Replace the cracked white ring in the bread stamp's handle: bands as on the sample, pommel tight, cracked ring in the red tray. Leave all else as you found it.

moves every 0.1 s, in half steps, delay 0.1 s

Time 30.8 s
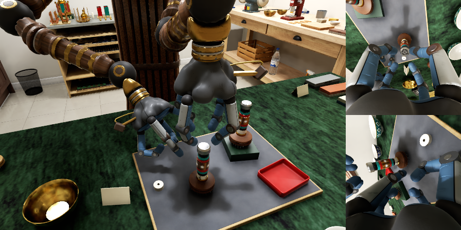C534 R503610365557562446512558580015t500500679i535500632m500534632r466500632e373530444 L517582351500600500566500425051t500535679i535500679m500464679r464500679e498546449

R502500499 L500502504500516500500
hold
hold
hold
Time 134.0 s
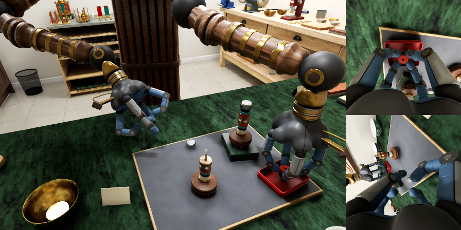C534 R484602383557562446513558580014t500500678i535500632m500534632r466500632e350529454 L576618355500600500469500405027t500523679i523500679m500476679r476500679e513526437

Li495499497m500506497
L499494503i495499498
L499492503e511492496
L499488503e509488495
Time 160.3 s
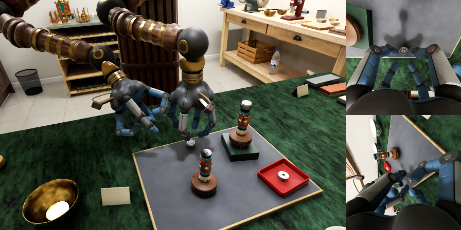C534 R484602383557562446513558580014t500500678i535500632m500534632r466500632e350529453 L514612393500600500458500409046t500533679i532500679m500467679r467500679e445531472

hold
L503498501
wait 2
L503518501t500498499i498500499m500503499r502500499
L503536501t500494498i492500497m500509497r508500497
L503542503t500498499i498500499m500503499r502500499
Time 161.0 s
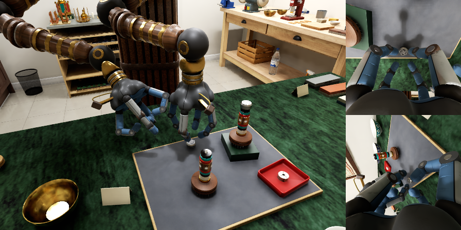C534 R484602383557562446513558580014t500500678i535500632m500534632r466500632e350529453 L514614393500600500458500409045t500532679i532500678m500468679r468500679e446532471

L501540502498502501500t500495498i493500497m500508497r507500497
L501536504t500502501i503500502m500496502r497500502
L501526502m500496502
L501512502
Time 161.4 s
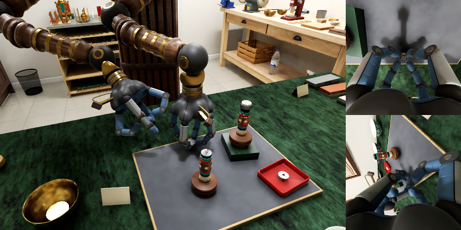C534 R484602383557562446513558580014t500500678i535500632m500534632r466500632e350529453 L514623393500600500457500410034t500528677i526500676m500474677r473500676e448537472

hold
hold
Lt500498500i498500500m500503500r502500500
L503500501t500496500i495500500m500505500r505500500
Lt500496500m500505500
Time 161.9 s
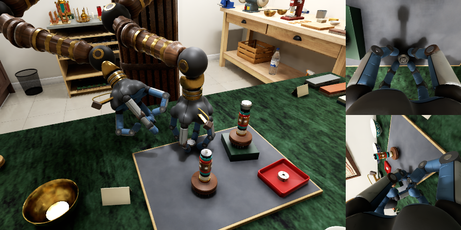C534 R484602383557562446513558580014t500500678i535500632m500534632r466500632e350529453 L514625393500600500457500410040t500530678i530500679m500470679r470500679e448538473

Lt500496500i495500500m500505500r505500500
Lt500496500i495500500m500505500r505500500
Lt500496500
Lt500496498i493500496m500507496r507500496
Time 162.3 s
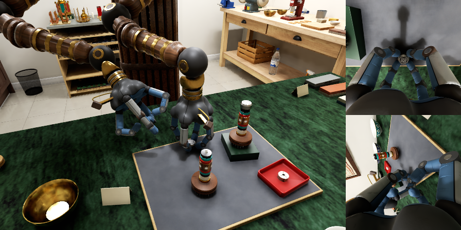C534 R484602383557562446513558580014t500500678i535500632m500534632r466500632e350529453 L514625393500600500457500410030t500525679i525500679m500475679r475500679e448538473

Lt500491494i485500491m500516491r515500491
Lt500488492i480500488m500521488r520500488
Lt500487493r520500489
hold
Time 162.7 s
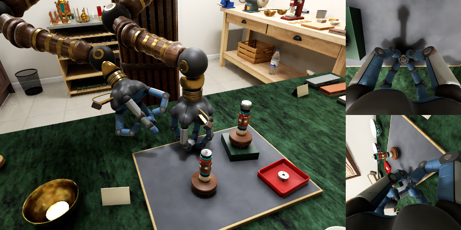C534 R484602383557562446513558580014t500500678i535500632m500534632r466500632e350529453 L514625393500600500457500410026t500524677i523500678m500478678r477500678e448538473

Lt500492496i487499493m499513493r513500493
hold
L503494501
L503470501
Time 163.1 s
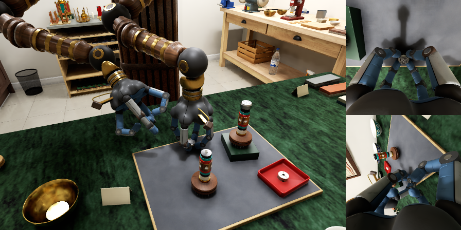C534 R484602383557562446513558580014t500500678i535500632m500534632r466500632e350529453 L514625393500600500457500410027t500524677i523500678m500477678r476500678e448538473

L501442502e491470488
L501418502e488458485
L501402502i486500493m500515492r515500493e488454485
L500394500500498500500t500490495i484500491m500517491r517500491e490452485
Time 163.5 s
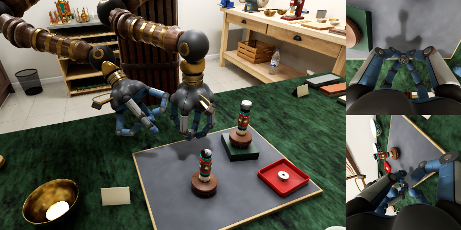C534 R484602383557562446513558580014t500500678i535500632m500534632r466500632e350529453 L514608393500600499457499410027t500524677i523500678m500477678r476500678e445529471

L501396497t500488494i482500490m500519489r519500490e495450481
L504398494502496499500i481499490m499520489r520500489e500450477
L505404490502494499500e503452475
L504430483502490499500e511460472
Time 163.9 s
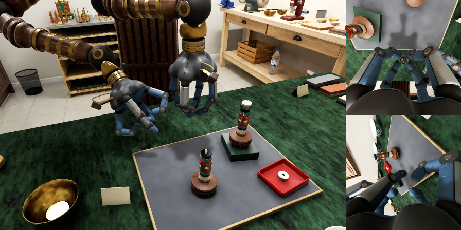C534 R484602383558561446513558580014t500500678i535500632m500534632r466500632e350529454 L514588391500600499459499409026t500524677i522500678m500478678r477500678e443521469

L507458474500486500500
L510482449500476500500
L512494425501464502500
L514500409501454502500
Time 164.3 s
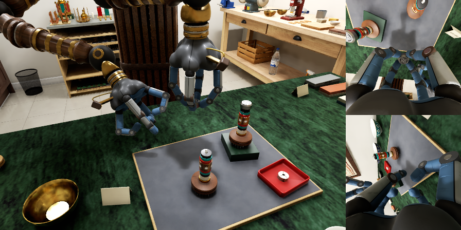C534 R484602383557561446513558580014t500500678i535500632m500534632r466500632e350529453 L515580382500600500474500404026t500524677i522500678m500478678r477500678e446514463

L516500402498450501500e569476439
L516498402497450499500e575474439
L513496405498452501500e581476443
L511498423496460501500
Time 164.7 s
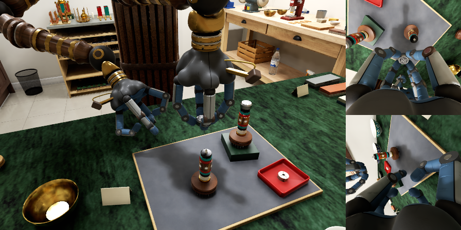C534 R484602383557562446513558580014t500500678i535500632m500534632r466500632e350529454 L518580360501600502511501401026t500524678i522500678m500478678r477500678e460508450

L509498445496472501500
L504498471496484501500
L502498493
hold
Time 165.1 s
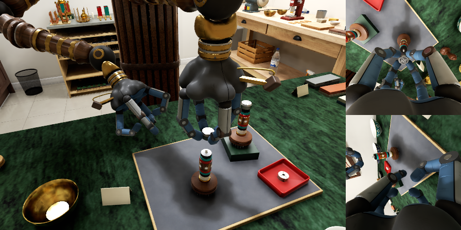C534 R484602383557562446513558580014t500500678i535500632m500534632r466500632e350529454 L520580349500600501530501404026t500524678i522500678m500478678r477500678e472505443

hold
hold
hold
R516504487 L503514501
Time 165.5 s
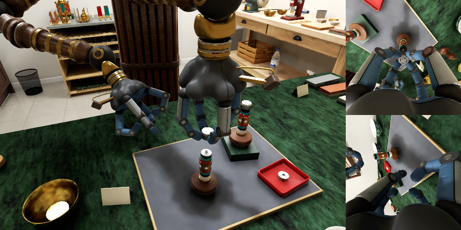C534 R484602383557562446513558580014t500500678i535500632m500534632r466500632e350529454 L520580349500600500529500404026t500524678i522500678m500478678r477500678e472506443

R534510472 L501528504
R552516456 L501534504
R561520446 L501532504
R564520445 L503526503
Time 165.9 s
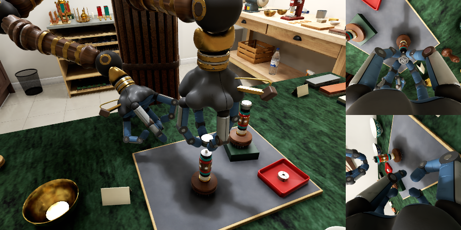C534 R493605375558562446513558580014t500500678i535500632m500534632r466500632e358529449 L520586349500600500529500404026t500524678i522500678m500478678r477500678e472509443

R564518445 L501518504
R564518443 L500514504
R561518446 L499512503
R550518457 L501508502
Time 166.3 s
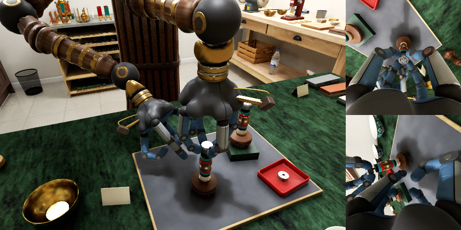C534 R507610361558562446513558580014t500500678i535500632m500534632r466500632e377528443 L520591350500600500529500404026t500524678i522500678m500478678r477500678e473511444

R535518469
R519522484
R507524495
R500522500
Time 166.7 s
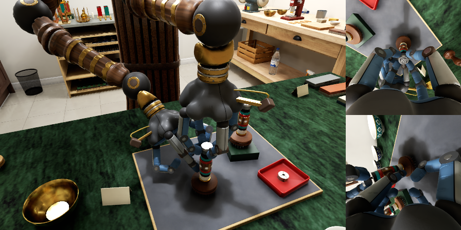C534 R514615355557562446513558580014t500500678i535500632m500534632r466500632e390528440 L520591349500600500529500404026t500523677i522500678m500478678r477500678e473512443

R499518503
R499512503
hold
hold
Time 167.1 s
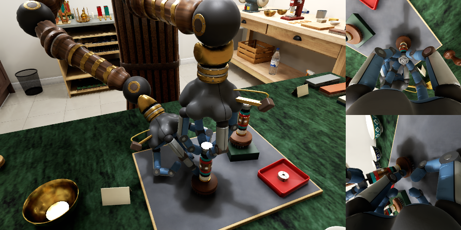C534 R514617355558561446513559580015t500499679i535500632m500534632r466500632e391531441 L520591350500600500529500404026t500524678i522500678m500478678r477500678e473512443

L501500502500540500500
R500508500 L501500502499578498500
L501502502500590500500
R501508502t500501500 L501502502500592500500
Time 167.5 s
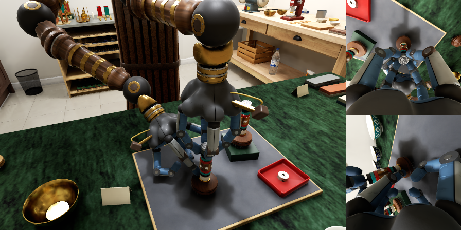C534 R514617355558561446513559580015t500500679i535500632m500534632r466500632e391531441 L520591349500600500491500400026t500524678i522500678m500478678r477501678e473514444

L503502501500592500500e512510498
L501502504500594500500
L501502502500596500500
L501502502500596500500e514510497
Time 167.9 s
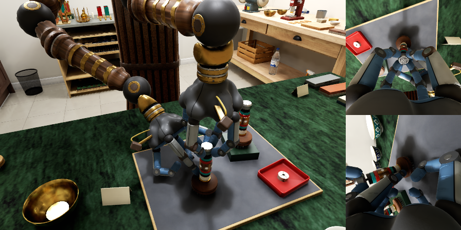C534 R514617355558561446513559580015t500500679i535500632m500534632r466500632e391531441 L520591349500600500428500431026t500524678i522500678m500478678r477501678e474516444

L501502502500596500500t500487493i481501489m500519489
L501502502500596500500
L501502502500596500500e514512497
L501502502500596500500
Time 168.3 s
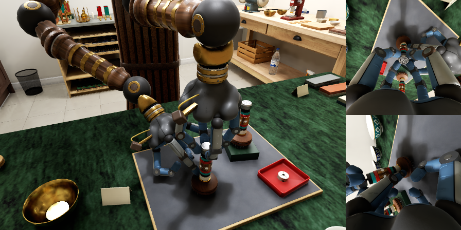C534 R514617355558561446513559580014t500500679i535500632m500534632r466500632e391531441 L520591349500600499400500498026t500523677i522500678m500478678r477500678e475519445

L501500502500596500500
L501502502500594500500e516512496
L501502504500594500500
L501500504500596500500
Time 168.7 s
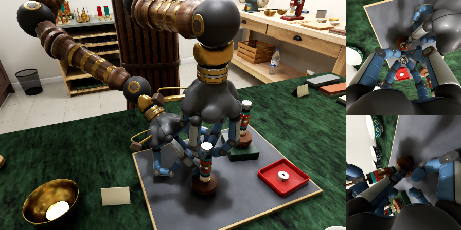C534 R514617355558561446513559580014t500500679i535500632m500534632r466500632e391531441 L520591349500600499425500566026t500523677i522500678m500478678r477500678e476522445

Rt500500499 L501500502502596499500e519510495
L501502502502596499500
L501500504500596500500
L501500504500594500500e513514501
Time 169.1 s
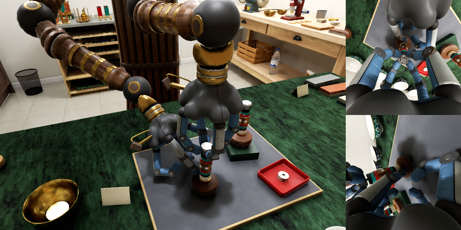C534 R514617355558561446513559580015t500499679i535500632m500534632r466500632e391531441 L520591349500600500499500600026t500523677i522500678m500478678r477500678e478527446

L501500504500594500500
Rt500502499 L501500504500596500500
L501500504500596500500e516512498
L501500504500594500500
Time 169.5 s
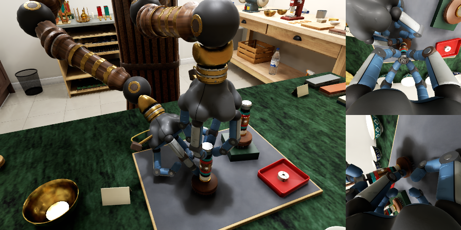C534 R514617355558561446513559580015t500499679i535500632m500534632r466500632e391531441 L520591349500600500559500580026t500523677i522500677m500478678r477500678e480530446

Rt500503499 L501500502500594500500
L501500502500594500500i482500490e518512497
L501500504500596500500
Rt500502499 L501500504500596500500
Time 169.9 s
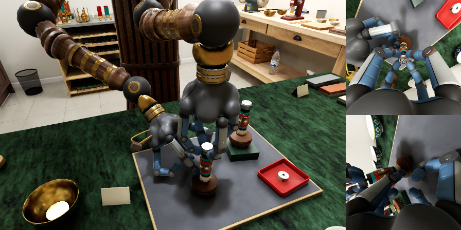C534 R514617355558561446513559580015t500500679i535500632m500534632r466500632e391531441 L520591349500600500599500510026t500523677i522500677m500478678r477500678e483534447

L501500502500594500500e521510498
L501500504500594500500t500490495i485500492m500515492r516500492
L501500504500596500500t500496498i494500497m500506497r506500497
L501500502500598500500t500501500i501500500m500499500r499500500e522510496
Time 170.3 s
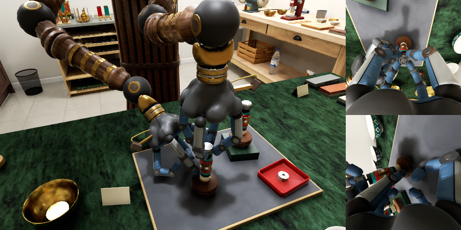C534 R514617355558561446513559580015t500500679i535500632m500534632r466500632e391531441 L520591350500600500586500448026t500524678i522500678m500478678r476501678e485537448

R499504503 L501500502500570500500t500501500i501500500m500499500
R499496503 Lt500501500i502500500m500498500r499500500
R499494503 L499500503500504500500t500502500i502500500m500498500r498500500
Lt500505500i506500500m500494500r495499500
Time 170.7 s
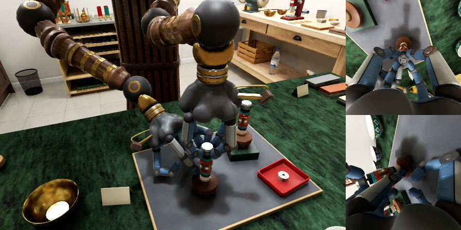C534 R514617355558561446513559580013t500501678i535500632m500534632r466500632e391531441 L520592349500600500558500419031t500526678i525500678m499475678r474501678e487539448

Rt500499501 L500498504t500506500i507500500m501493500r494499500
Lt500504501i506500501
Lt500502501m500497501
Lt500501501m500498501
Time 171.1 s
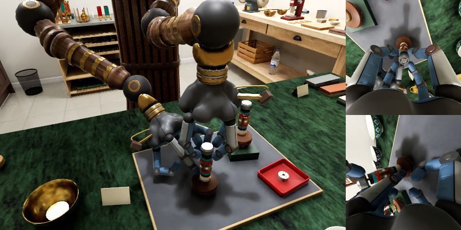C534 R514616355557562446513558580014t500500679i535500632m500534632r466500632e391530441 L520592350500600500558500419043t500532678i531500678m500469678r469500678e487540448

R499500503 Lt500501500
R497500503 L497498503i501500500
hold
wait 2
L501498502500458500500r499500500
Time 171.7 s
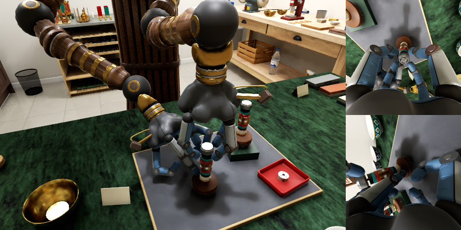C534 R514617355557562446513558580014t500500679i535500632m500534632r466500632e391530441 L519592350500600500558500419045t500533679i533500679m500468679r468500678e487540448

R501498502 L501498502501416502500
L499496503498404501500e489474489
L501496502500404500500
L499496503500404500500
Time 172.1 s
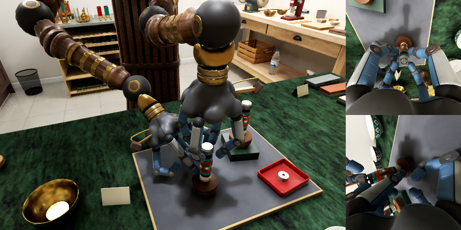C534 R514617355557562446513558580014t500500679i535500632m500534632r466500632e391530441 L520592350500600500590500457046t500533679i533500679m500467679r467500678e485537448

L501498502500404500500e494476490
L501498502500402500500
L498498501500402500500
L498496501500404500500e494470490
